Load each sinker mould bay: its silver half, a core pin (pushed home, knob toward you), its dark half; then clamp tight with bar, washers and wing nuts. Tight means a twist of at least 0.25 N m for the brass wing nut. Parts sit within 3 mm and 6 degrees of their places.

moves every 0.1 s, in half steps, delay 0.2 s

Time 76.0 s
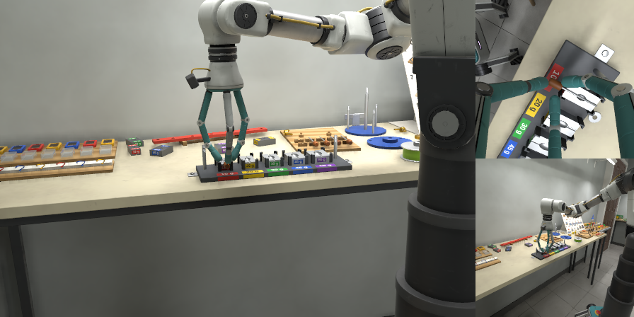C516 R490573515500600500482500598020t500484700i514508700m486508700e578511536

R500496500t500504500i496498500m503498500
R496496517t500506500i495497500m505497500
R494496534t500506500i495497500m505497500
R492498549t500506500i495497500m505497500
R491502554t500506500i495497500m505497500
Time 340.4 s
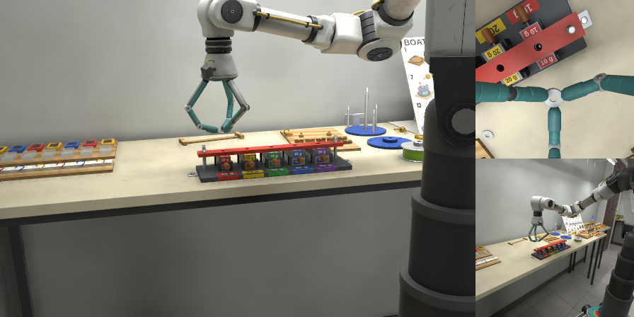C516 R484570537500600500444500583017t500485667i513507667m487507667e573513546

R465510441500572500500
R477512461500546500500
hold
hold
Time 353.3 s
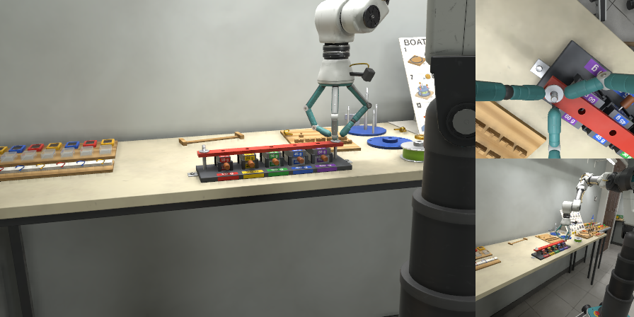C516 R553574539501600500405500469031t500478667i519511668m482510668e620443556

hold
hold
hold
hold
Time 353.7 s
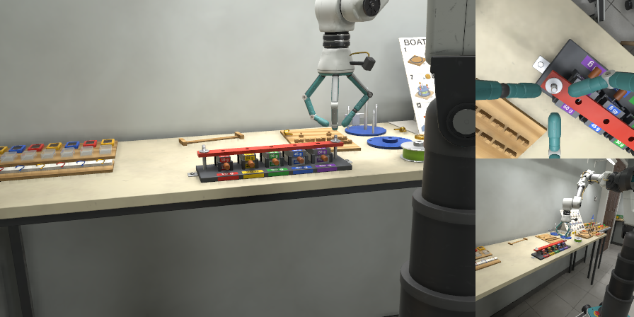C516 R553570539501600500405500469034t500477668i520512668m480512668e621438554

hold
Rt500491510i507504510m493504510
Rt500468526i526515526m474515526
R502498496t500444529i548528530m453528530
Rt500447518i551530518m449530518
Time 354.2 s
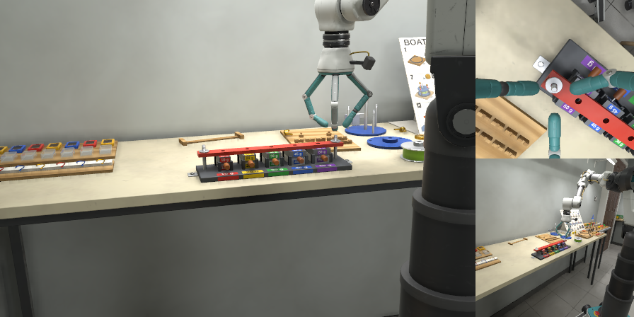C516 R553570539501600500405500469061t500462682i531518682m469518682e621438554

Ri532519505m468519505
Rt500485499i513508499m486508499
Rt500493499
hold
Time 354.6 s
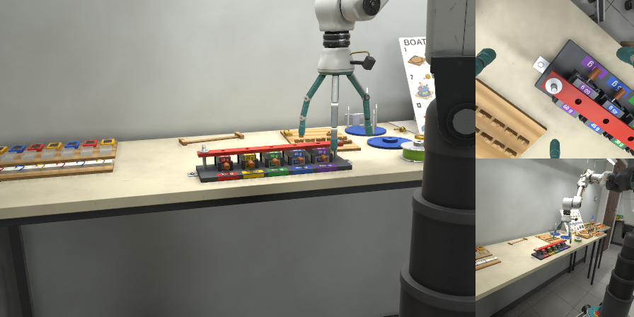C516 R553570539501600500405500469175t500408700i582548700m418548700e621438554

R502496499t500504500i498498500m502498500
R505488506501502502500t500511500i492495500m507496500e478452495
R505482506t500512500i489494500m510494500e438408492
R501480502t500512500i490494500m510494500e392374490
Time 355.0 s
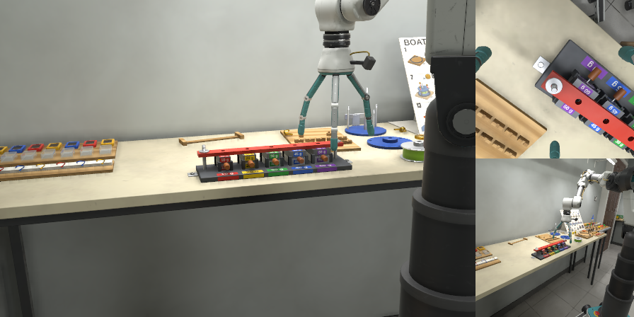C516 R553569539500600500405500469170t500410700i579546700m420546700e620437554

R496478498t500512500i490494500m510494500e358364482
R493480492500498500500t500512500i490494500m510494500e336368472
R495480488t500512500i490494500m510495500e342386464
R497480487497496500500t500512500i490494500m510494500e370412462
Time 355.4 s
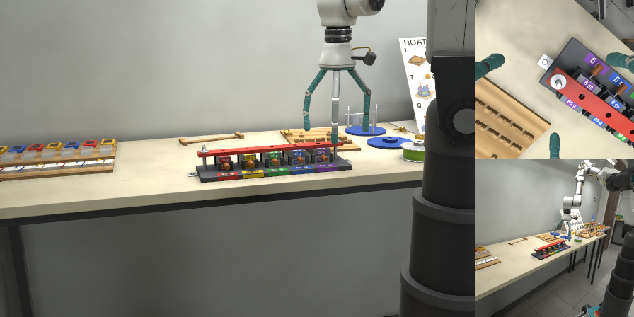C516 R553566540500600501404500470137t500427699i565537700m434538700e603418552

R500478487t500512500i490494500m510494500e402434463
R494476518497500500500t500512500i490494500m510494500e411444461
R487476559497504500500t500512500i490494500m510494500
R480478578500506500500t500512500i490494500m510494500
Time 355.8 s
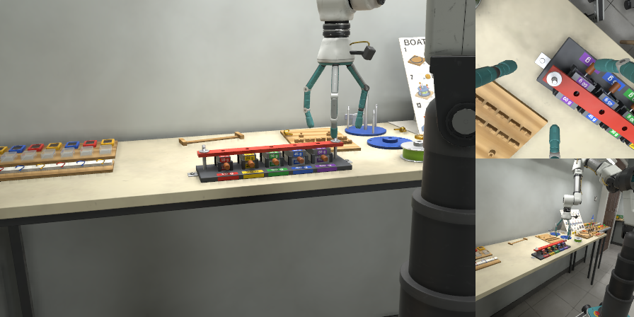C516 R552563539500600500405500469106t500443699i552530699m447530700e585405546

R477484572500506500500t500512500i490494500m510494500
R483490554t500512500i490494500m510494500
R490496543501504502500t500512500i490494500m510494500
R490498540t500512500i490494500m511494500
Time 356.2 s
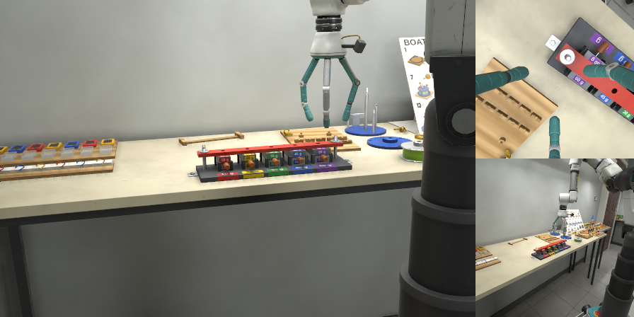C516 R549561550501600499404501472075t500459700i539522699m460523700e570399540

R484498540501504502500t500512500i490494500m511494500
R486498539t500511500i489494500m511494500e462510496
R489498536t500505500i489494500m511494500e476514502
R492500549500504500500t500503499i496498499m504498499e484522511
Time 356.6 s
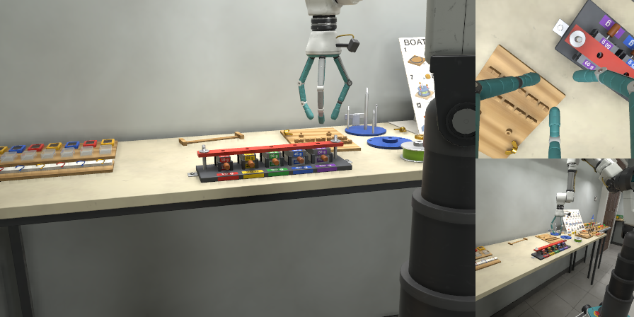C516 R546561558500600500404500474040t500477700i524514700m476514700e563399538

R487508583499506498500t500518495i480489493m520488493e472536519
R474518617500510500500t500501500i498499500m502499500e461556528
R462526643500512500500t500510497i485491495m516491495e464576541
R457532653500512500500t500491503i508505504m492505504e479590552
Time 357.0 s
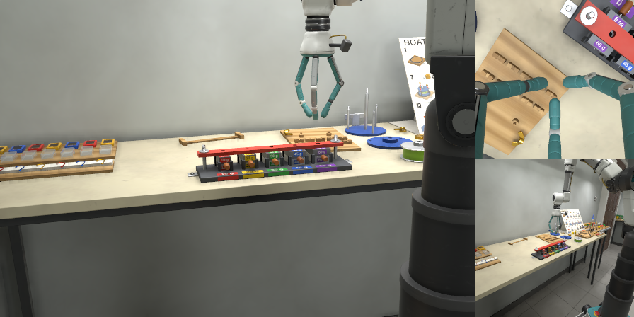C516 R544563571500600500403500477017t500485698i512507697m487507697e559403539

R458532654500512500500e494598558
R464530642501510502500m490506503e508600559
R469524621501510502500e515590551
R479516589i501500500e517574541
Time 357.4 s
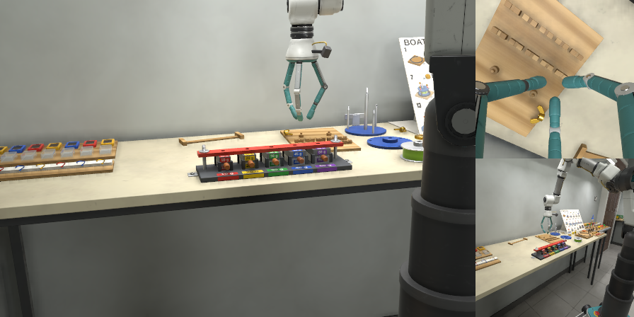C516 R538568591500600499402500482029t500479700i518511700m482510700e556416547

R489508554
hold
hold
hold
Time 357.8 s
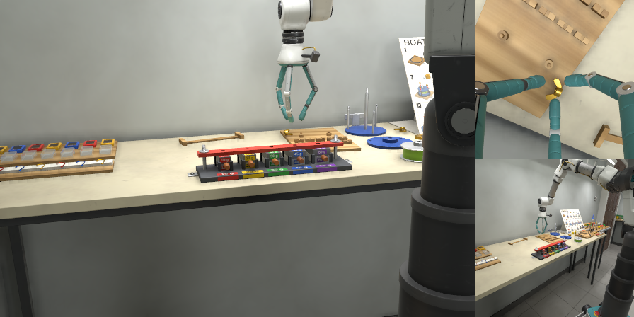C516 R535570603500600499401500485030t500479700i518511700m482511699e557424551

hold
R487510503500496500500t500502500i498499500m501499500e501528510
R474522509500492500500t500505500i495497500m504498500e502546517
R469536513500490500500e504562523
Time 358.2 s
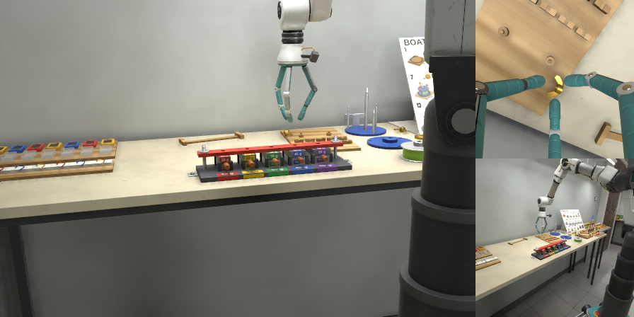C516 R534570604500600500401500485029t500479700i518510700m482511699e557424552

R471542512500490500500t500502499i498499499m501500500e505568525
R482544507t500508498i491495497m508495498e505564522
R491542502t500501500i501500500m501499500
R497530500i502501501
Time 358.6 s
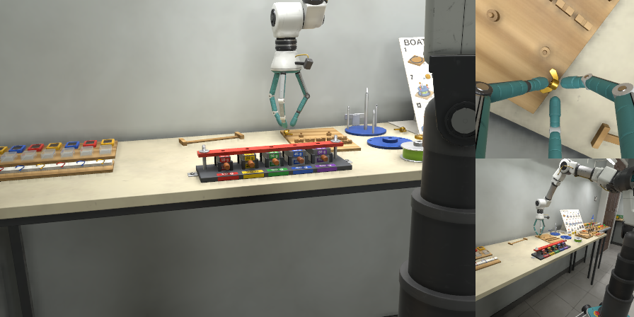C516 R530577606500600499402500480017t500486699i512507699m486508699e558432554

Rt500496501
hold
hold
hold
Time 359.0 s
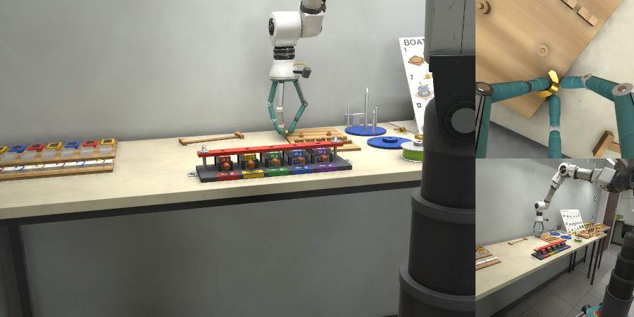C516 R529581606500600499402500479019t500484699i514508699m486508699e558436556

Rt500503500i498499500m502499500
Rt500505500i496498500m503498500
Rt500505500i496498500m503498500
Rt500505500i496498500m503498500
Rt500500499i500499500m504498500
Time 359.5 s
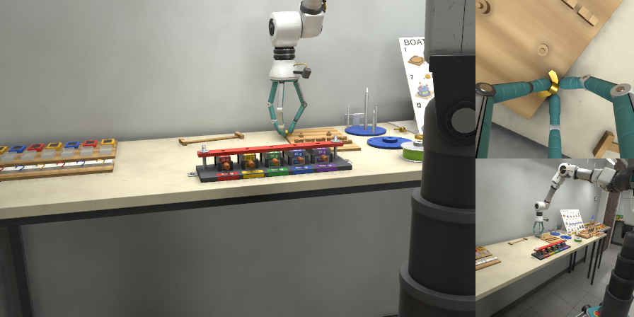C516 R529581606500600499402500479013t500488700i511507700m489507699e558436556

Rt500503499i495497498m504498499
R500498497t500506497i492495496m506496497
Rt500507498i492496497
Ri494496498
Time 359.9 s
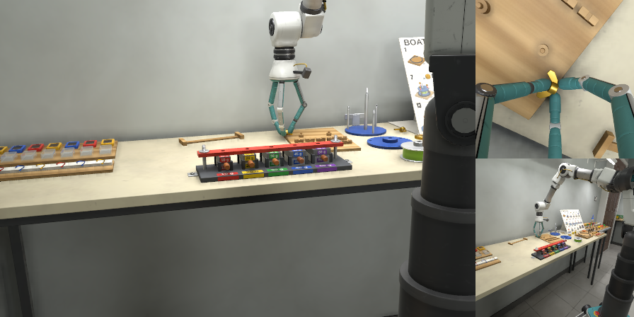C516 R529581606500600499402500479010t500489699i510506699m490506699e558436556

Rt500505499i499496500m502496499
Rt500504499i503498500m500495499
Ri503498500
hold
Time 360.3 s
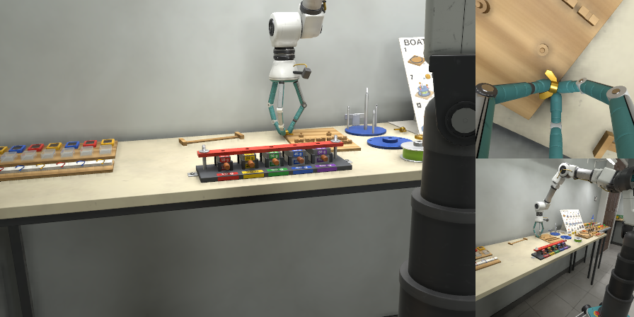C516 R529581606500600499402500479007t500489699i506505698m492506698e558436556

hold
R500490497
R500486497
R500478497
R500472494503498500500
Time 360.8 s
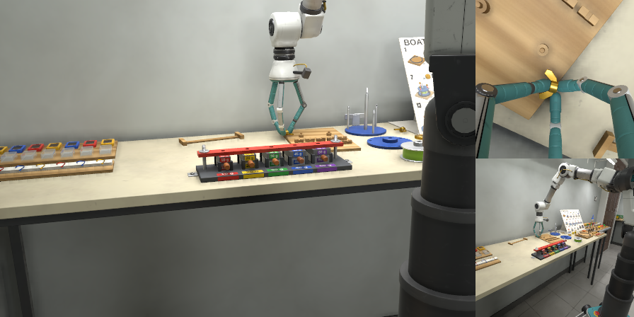C516 R529581606500600499402500479007t500489699i507505698m492506698e558436555

R493460482503490500500
R481452466500478500500
R460450432500454500500e505458488
R441456400500432500500e504458486
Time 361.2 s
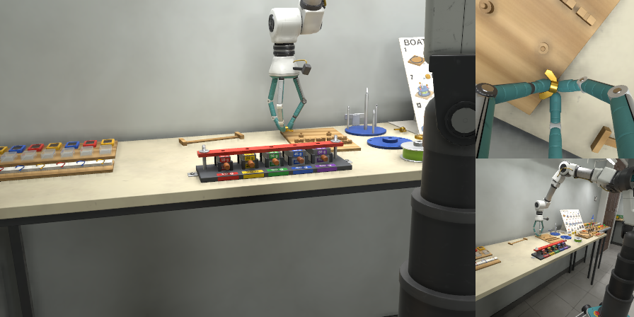C516 R529577605500600500403500477007t500489699i507505698m492506698e558431554

R423466376500414500500e500466487
R415476364500404500500e492478488
R413488359499400498500e485492492
R412498357500398500500e480506496
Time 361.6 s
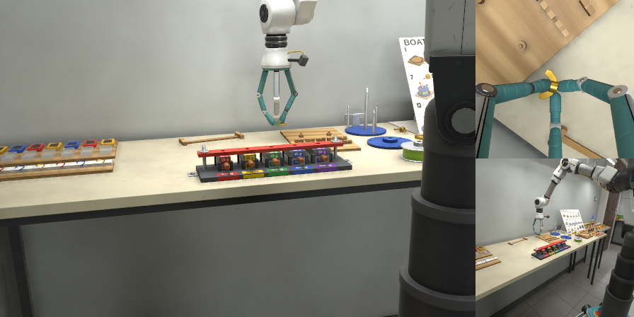C516 R520571591500600500416500445007t500489699i507505698m492506698e557424551

R413510359500398500500e473522499
R417522363498402501500e466536500
R429538387498420501500e464552504
R447552414498440501500e463560506
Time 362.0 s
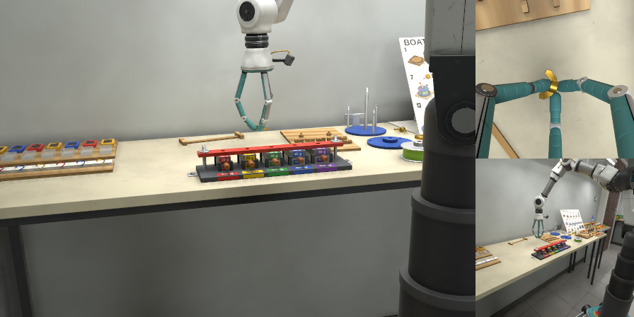C516 R506571570500600500456500410007t500489699i507505698m492506698e553424550

R469558448500464500500e470560508
R485554471500480500500e478554508
R497536487e492540509
Re498526507
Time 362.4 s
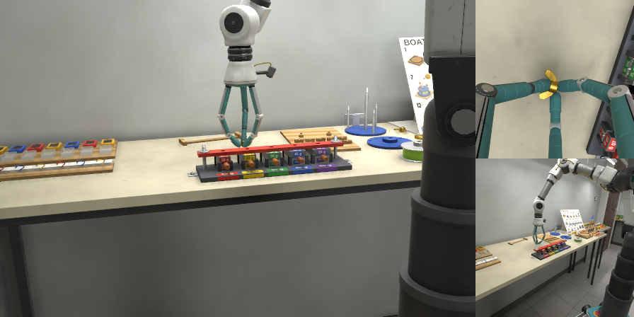C516 R498579557500600500487500401007t500489699i507505698m492506698e546432550

hold
R500500497
R500498497
hold
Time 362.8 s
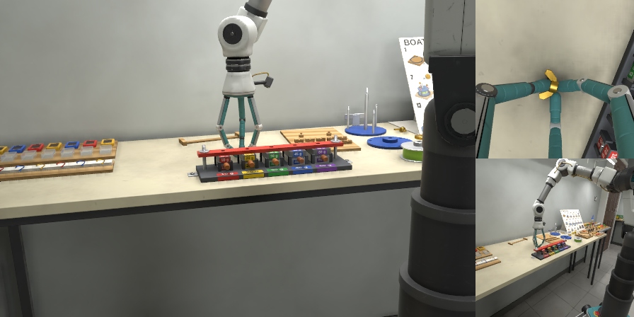C516 R498583556500600500489500401007t500489699i507505698m492506698e546434550

Rt500504499m500497500
Rt500501500i500499500m500499500
Rt500499500i501500500m499500500
Rt500499500i502501500m499501500
Rt500498500m498501500
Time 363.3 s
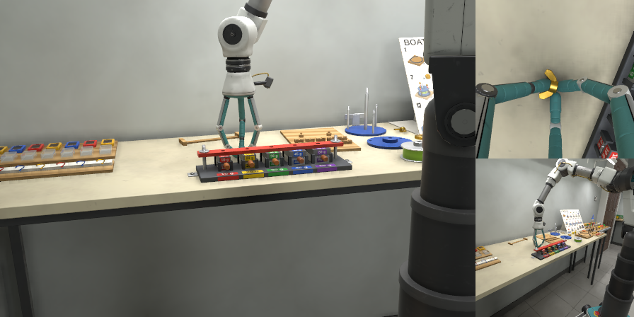C516 R497583556500600500489500401008t500488700i507505698m491506699e545434550

Rt500498500i503502500m497501500
Rt500494500i506503500m495503500
Rt500493500i508504501m493503501
Rt500494500i507503501
